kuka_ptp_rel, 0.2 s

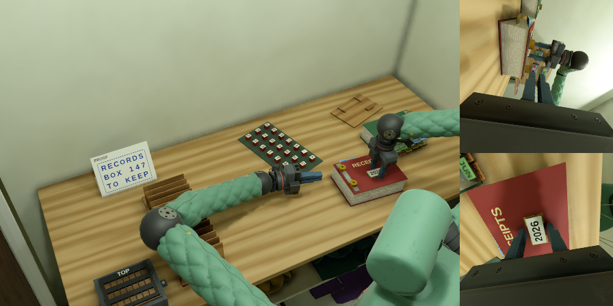R joints 30 110 -39 133 -83 72 144, 452 -552 84, 0 0 -100, -92 40 0, 42. L joints 95 6 -115 94 32 44 -38, 569 -362 103, -56 -83 0, 1 0 100, 7. Torso joints 539. Base. Camera -101 680 1388, 52 -49 -70, -68 -73 -1

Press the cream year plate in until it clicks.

R: PTP_REL {A1 0.31, A2 0.28, A3 0.52, A4 0.08, A5 0.70, A6 0.51, A7 -0.12}
L: GRIP(8.3)
